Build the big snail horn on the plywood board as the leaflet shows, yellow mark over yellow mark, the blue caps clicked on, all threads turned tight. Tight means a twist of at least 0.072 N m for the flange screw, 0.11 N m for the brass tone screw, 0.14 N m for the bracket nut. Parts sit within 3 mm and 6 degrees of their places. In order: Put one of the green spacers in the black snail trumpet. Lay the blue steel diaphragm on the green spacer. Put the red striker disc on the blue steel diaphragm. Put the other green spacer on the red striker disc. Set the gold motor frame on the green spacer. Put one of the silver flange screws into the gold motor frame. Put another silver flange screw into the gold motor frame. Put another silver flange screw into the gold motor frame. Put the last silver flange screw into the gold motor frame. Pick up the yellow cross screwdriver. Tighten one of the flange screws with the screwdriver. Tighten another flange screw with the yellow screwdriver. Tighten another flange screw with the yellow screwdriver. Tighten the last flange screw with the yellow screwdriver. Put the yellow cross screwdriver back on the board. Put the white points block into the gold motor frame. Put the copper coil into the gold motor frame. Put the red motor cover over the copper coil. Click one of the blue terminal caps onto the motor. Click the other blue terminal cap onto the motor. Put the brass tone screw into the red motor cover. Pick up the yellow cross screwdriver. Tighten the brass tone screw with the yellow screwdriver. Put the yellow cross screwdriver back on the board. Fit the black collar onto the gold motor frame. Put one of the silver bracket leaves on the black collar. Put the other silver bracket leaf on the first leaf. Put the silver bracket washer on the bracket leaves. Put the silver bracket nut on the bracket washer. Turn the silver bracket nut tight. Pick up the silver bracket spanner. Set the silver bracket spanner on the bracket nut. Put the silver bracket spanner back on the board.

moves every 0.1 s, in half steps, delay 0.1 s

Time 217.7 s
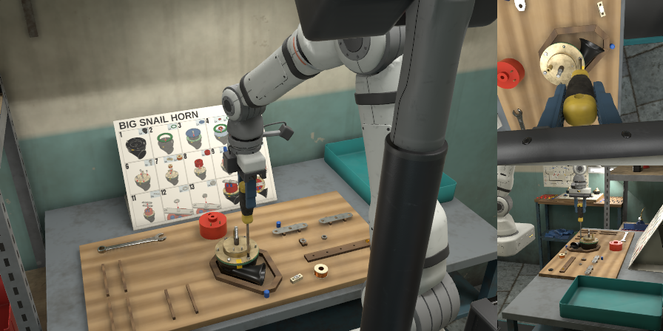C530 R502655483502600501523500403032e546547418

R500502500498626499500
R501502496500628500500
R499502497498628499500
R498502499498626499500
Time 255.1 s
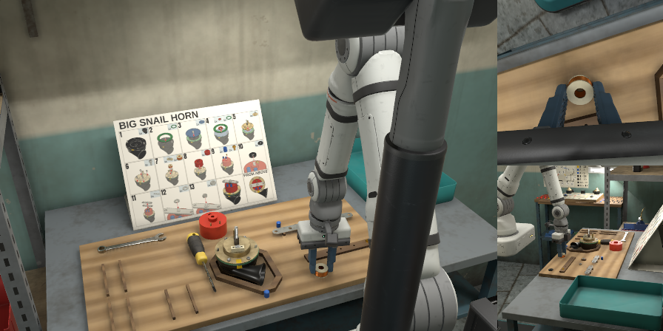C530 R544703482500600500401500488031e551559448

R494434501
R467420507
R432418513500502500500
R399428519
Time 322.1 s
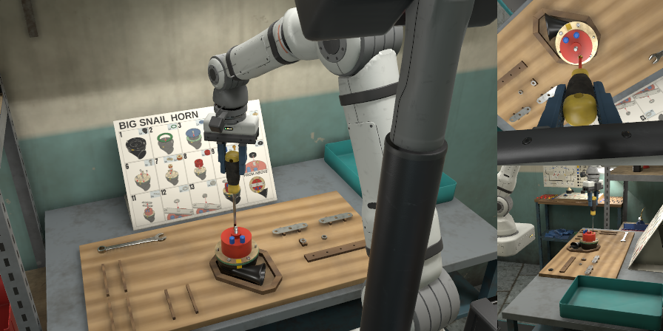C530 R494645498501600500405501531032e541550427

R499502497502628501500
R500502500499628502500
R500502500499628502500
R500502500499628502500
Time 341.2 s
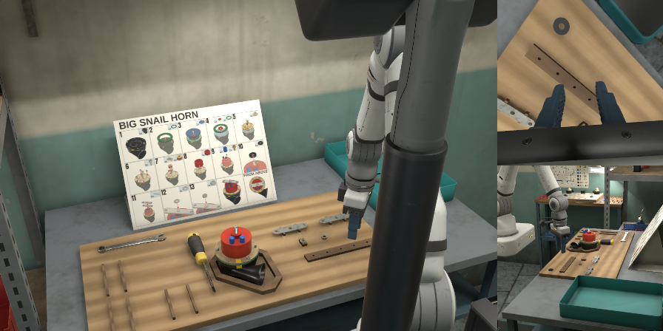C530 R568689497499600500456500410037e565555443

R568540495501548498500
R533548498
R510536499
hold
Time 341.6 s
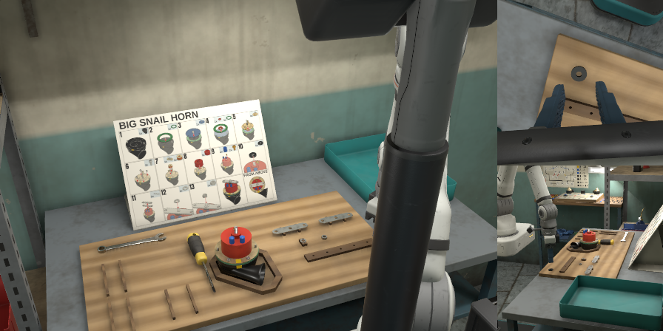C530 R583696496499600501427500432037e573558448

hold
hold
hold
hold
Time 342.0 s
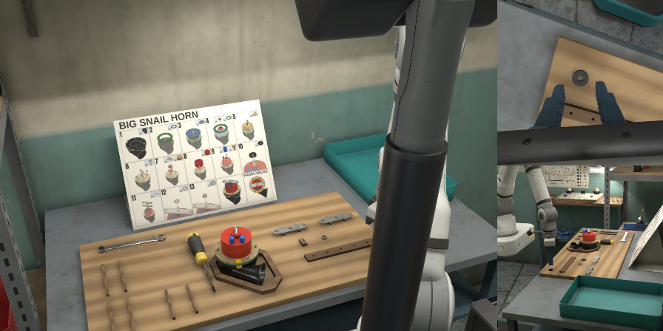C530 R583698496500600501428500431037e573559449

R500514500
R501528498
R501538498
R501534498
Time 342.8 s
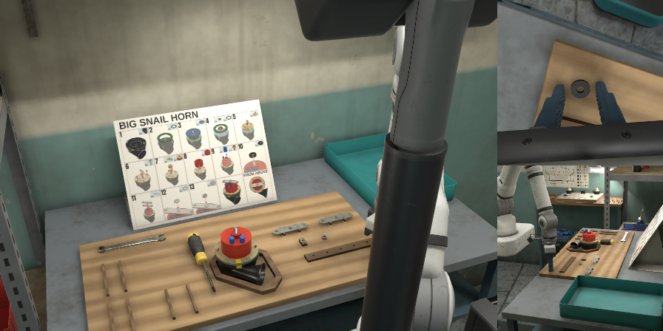C530 R583707496500600500427500432037e575564456

hold
R500500500500500500496
hold
hold
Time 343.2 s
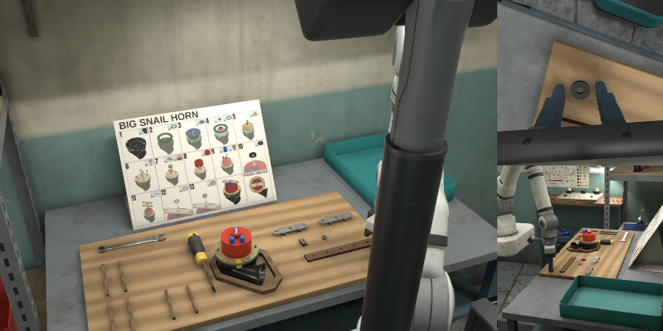C530 R583707496500600500427500431033e575564456

R500500500500500500496
hold
R500500500500500500496
hold
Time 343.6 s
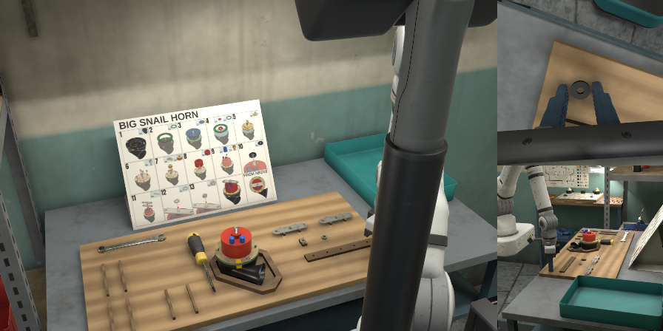C530 R583707496500600500427500431025e575564456

R500500500500500500496
hold
R500500500500500500496
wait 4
R500488500
R500476500
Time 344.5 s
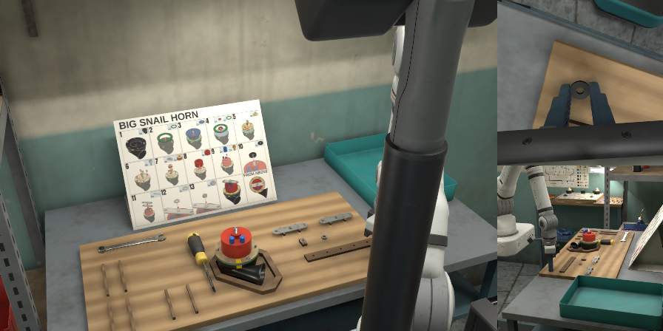C530 R583707496500600500427500431022e575565456

R500456500
R494442498
R465434499500506500500
R430436497500514500500
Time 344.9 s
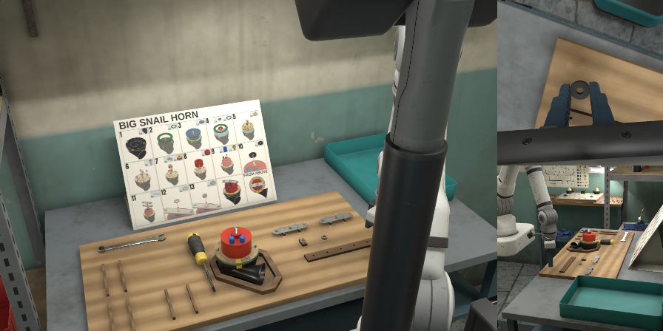C530 R583699496500600500427500431022e573560450

R398448495498520499500
R382464494497522501500
R376474492499522502500
R375476494501524503500
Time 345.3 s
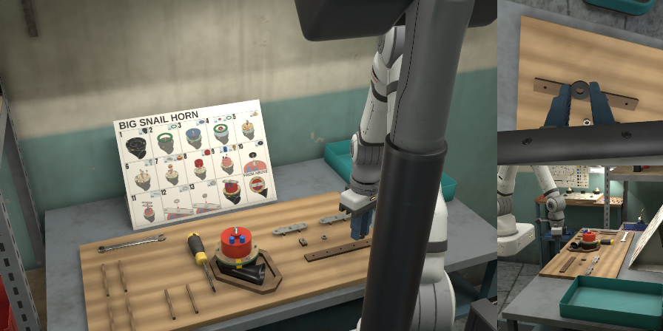C530 R565688495501600500420501441022e563554441

R375474494499524502500
R375474494499524502500
R372476495499524502500
R372476495502524501500
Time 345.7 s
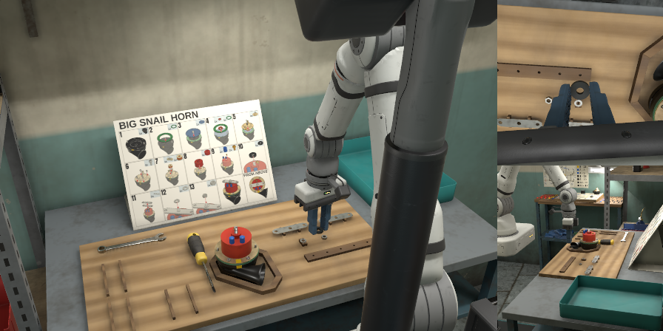C530 R536682494501600500410501456022e550552436

R372474495500524500500
R375474494499524502500
R379476495499522502500
R388480496499520502500
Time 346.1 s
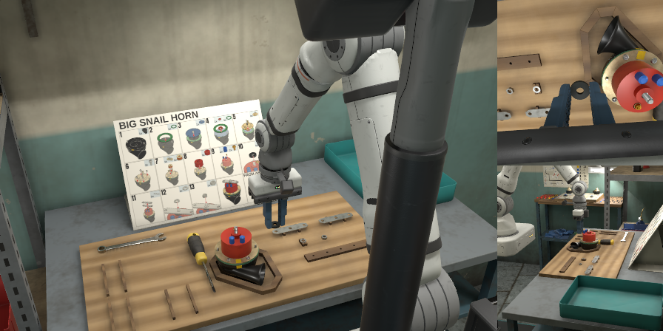C530 R514678493501600500405501470022e542553434

R413490498499518502500
R443502499501514503500
R474506500
hold
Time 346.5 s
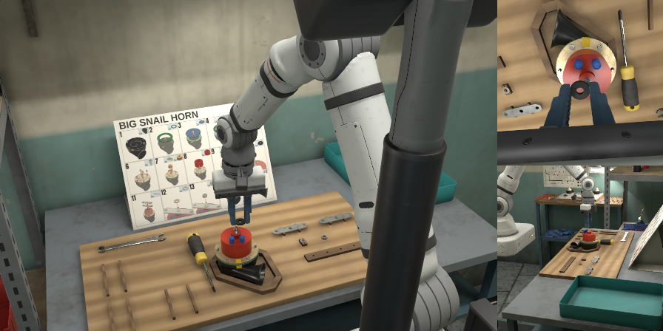C530 R496676492500600500402500482022e535555434

R498500499500500500500
hold
hold
R500510500
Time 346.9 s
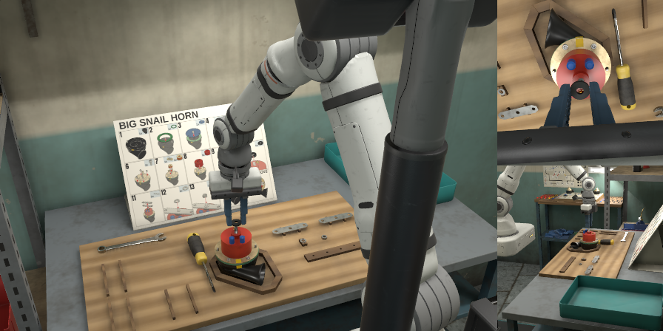C530 R495676492500600500401500483022e534555434

R499518502497500501500
R497522501
R499520502
R501520498
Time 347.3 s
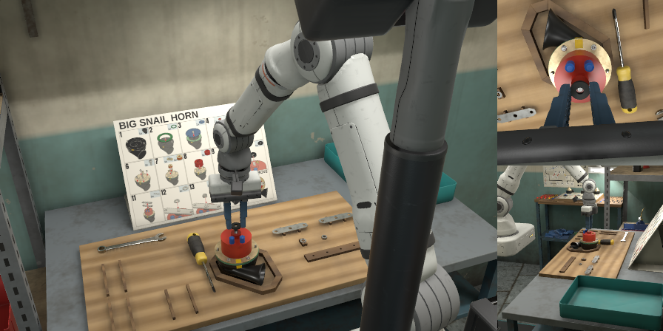C530 R494679492500600499401500483022e533557436

R501518498
R500512500
hold
hold
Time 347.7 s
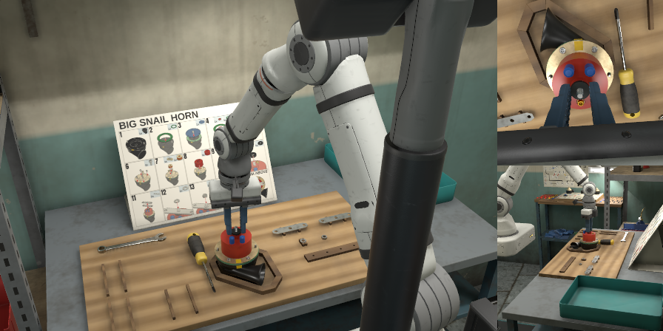C530 R494682492500600499401500483022e532558438

R500498500500500500510
R500500500500500500507
hold
hold
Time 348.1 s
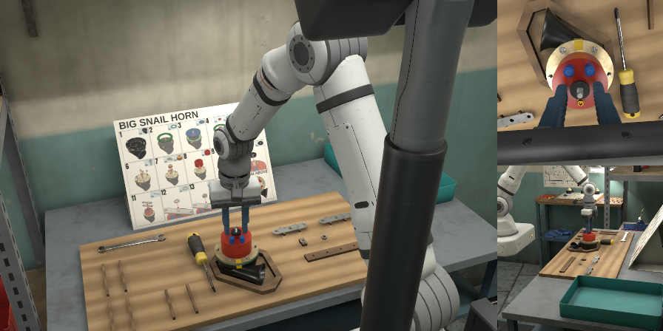C530 R494682492500600499401499483029e532558438

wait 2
R500490500
R500480500
R500462500
R507452504500500500540
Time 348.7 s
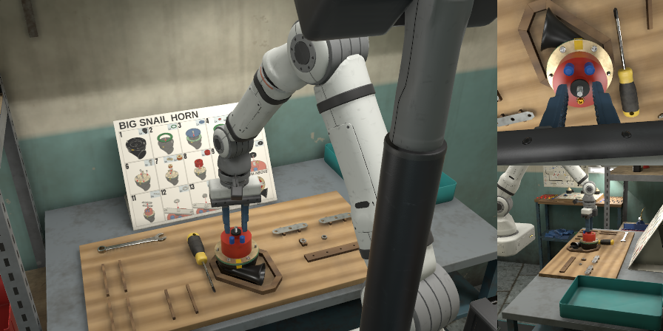C530 R494681492500600499401499483029e532557437

R529462529500496500540
R559486556500492500540
R579518576500488500540
R588538582500488500540
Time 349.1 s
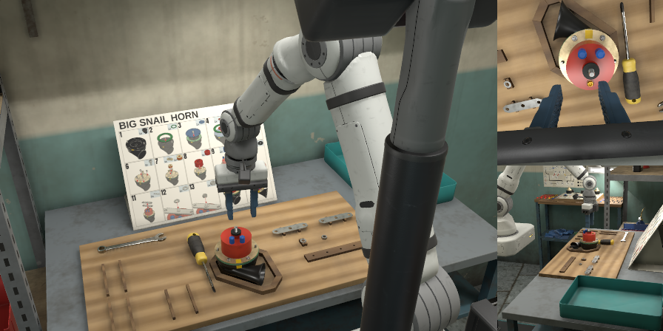C530 R500674497499600499402499481047e537555437

R588546584501488498540
R590548585503488499540
R586552583503486499536
R577554572503488499500
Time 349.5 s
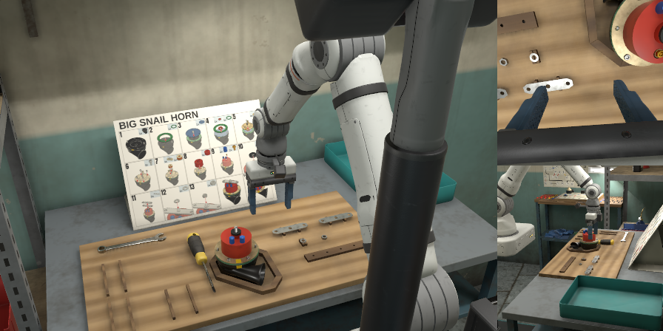C530 R518682514500600499404499472083e542561449

R552554549501492498500
R525550524
R507532507
hold
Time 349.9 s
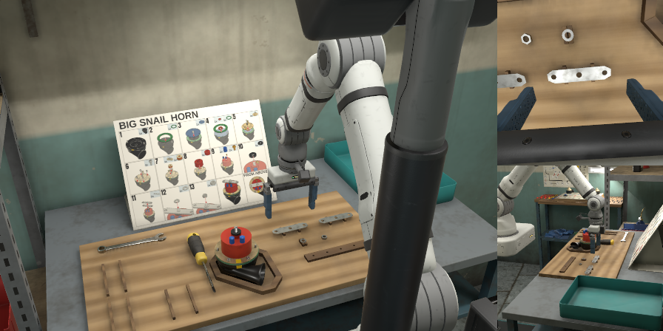C530 R529693525500600499406500467110e545569460

hold
hold
hold
R498518499
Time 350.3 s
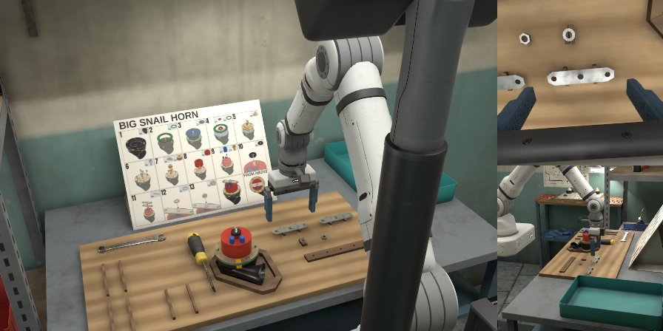C530 R529694525500600500406500467110e545570461

R499536497
R501546498
R500542500
R500532500
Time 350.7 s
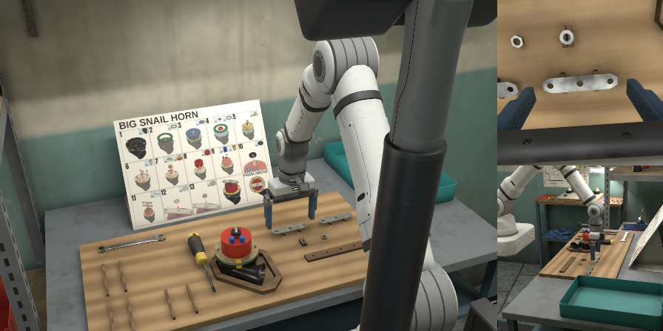C530 R529701525500600500406500467110e544573464

R500524500
R500512500
hold
hold
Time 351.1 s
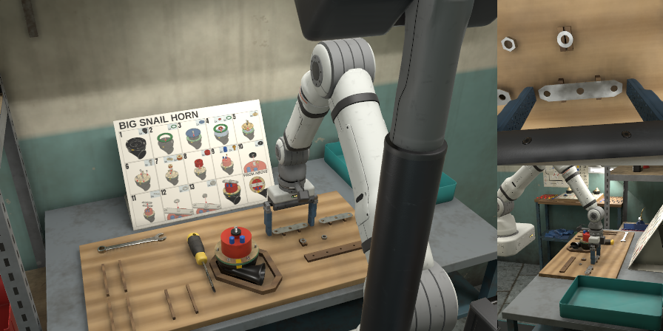C530 R529705525500600500406500467110e544576467

R500498500500500500496
hold
hold
R500500500500500500496
hold
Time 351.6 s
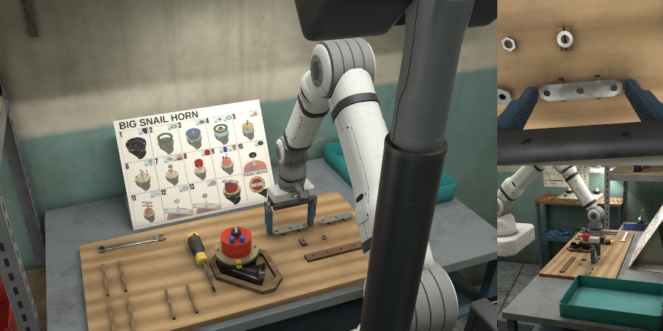C530 R529705525500600500406500467102e544576466

R500500500500500500496
hold
R501498498500500500496
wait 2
R500500500
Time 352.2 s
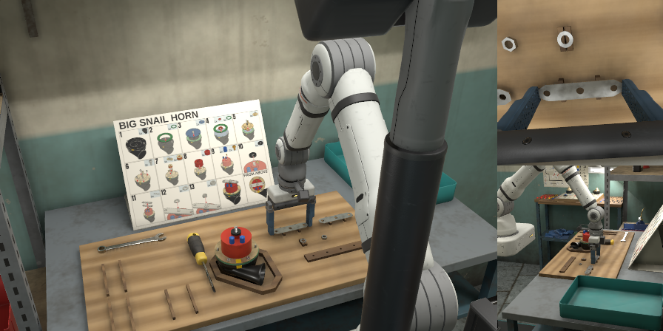C530 R529705525500600500406500467099e544576466

R500500500500500500506
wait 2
R500490500
R500476500
R500456500
R498440496
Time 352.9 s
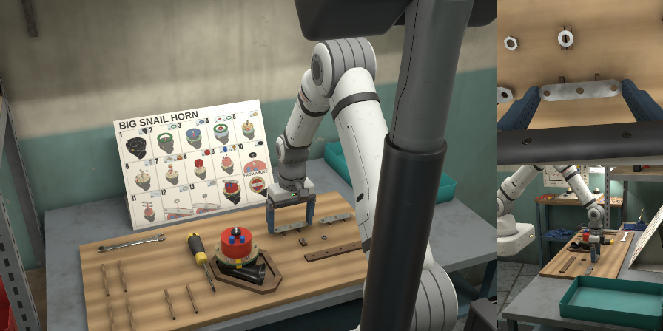C530 R529703525500600500406500467099e544575465

R485422486500502500500
R468412469500504500500
R445418449500510500500
R427434433500512500500
